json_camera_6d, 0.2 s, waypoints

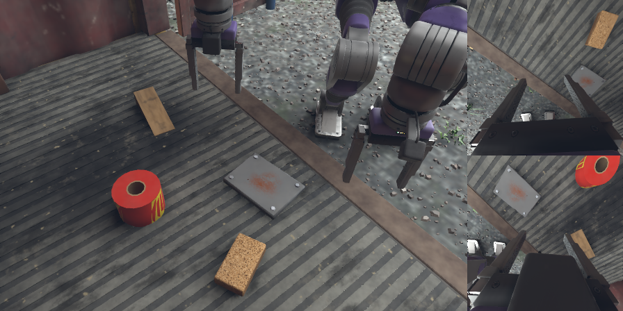R -36 -150 758, 0 67 74, -99 -10 9, 80. L 241 38 611, 0 67 74, -99 -10 9, 80. Camera 691, 0 -67 -74
{"right": {"position": [-0.036, -0.150, 0.758], "rotation": [-0.130, 0.735, -0.665, -0.991, -0.097, 0.087], "gripper": 0.080}, "left": {"position": [0.241, 0.038, 0.611], "rotation": [-0.140, 0.734, -0.664, -0.990, -0.104, 0.095], "gripper": 0.080}}

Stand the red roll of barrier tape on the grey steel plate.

{"right": {"position": [-0.060, -0.121, 0.755], "rotation": [-0.010, 0.740, -0.672, -1.000, -0.017, -0.005], "gripper": 0.055}, "left": {"position": [0.264, 0.049, 0.602], "rotation": [-0.139, 0.734, -0.664, -0.990, -0.103, 0.094], "gripper": 0.080}}
